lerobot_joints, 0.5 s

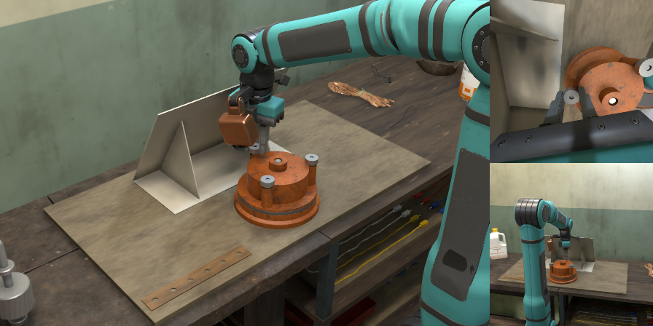R joints 0 -5 119 0 66 -110, 572 1 123, 0 0 -100, -94 -34 0, 27. Camera -312 791 841, 64 -55 -54, -65 -76 0
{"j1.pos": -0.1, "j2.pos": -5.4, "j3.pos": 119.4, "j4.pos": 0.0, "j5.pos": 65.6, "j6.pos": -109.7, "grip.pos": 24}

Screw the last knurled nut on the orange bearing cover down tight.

{"j1.pos": -0.2, "j2.pos": -5.4, "j3.pos": 119.5, "j4.pos": -0.1, "j5.pos": 65.7, "j6.pos": -73.8, "grip.pos": 15}
